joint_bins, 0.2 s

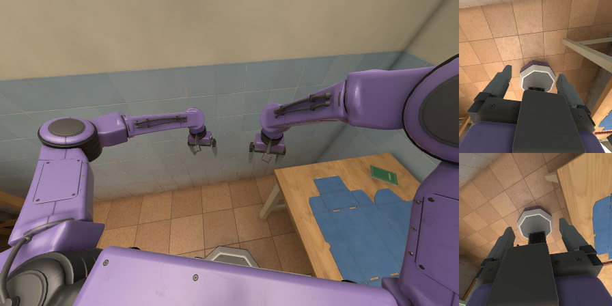R joints 146 -8 21 101 6 -52 41, 483 -82 207, 0 0 -100, 0 -100 0, 94. L joints 99 37 63 85 -55 -78 65, 561 184 114, -1 -8 -100, 0 -100 8, 94. Torso joints 778. Base. Head 7 53. Camera 126 9 705, 60 8 -80, 13 -99 0

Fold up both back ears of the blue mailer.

128 128 128 128 128 128 128 255 128 128 128 127 128 128 128 255 128 169 128 128 128 128
